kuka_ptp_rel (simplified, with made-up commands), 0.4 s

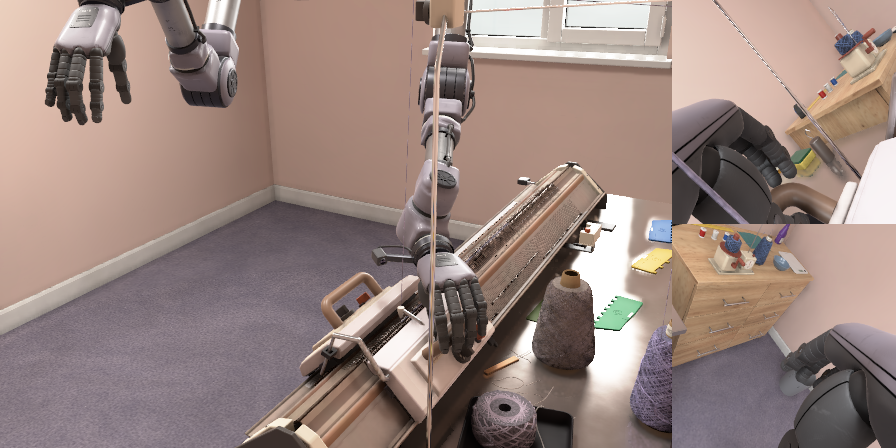R joints 32 4 109 4 -104 1, 569 -291 476, 0 0 -100, 100 0 0, 96, tips 15 -12 123, 26 105 124, 5 106 125, -16 106 122, -40 102 103. L joints 18 -5 59 105 18 -107, 645 196 148, 54 17 -83, -81 -18 -56, 30, tips 15 -24 124, 22 -69 125, 5 -70 125, -13 -69 122, -33 -71 110. Torso joints 744. Base. Camera 1450 169 666, -91 -14 -38, -14 99 -4

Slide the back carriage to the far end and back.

L: PTP_REL {A1 0.17, A2 -0.05, A3 -0.33, A4 -0.55, A5 -0.01, A6 0.54}
L: GRIP(18.9)
L: SET_thumb({thumb_x 0.0, thumb_y -5.4, thumb_z 0.1})
L: SET_index({index_x -0.7, index_y 7.1, index_z 0.0})
L: SET_middle({middle_x 0.0, middle_y 6.5, middle_z 0.0})
L: SET_ring({ring_x 0.7, ring_y 7.3, ring_z 0.0})
L: SET_little({little_x 1.3, little_y 7.3, little_z 0.1})
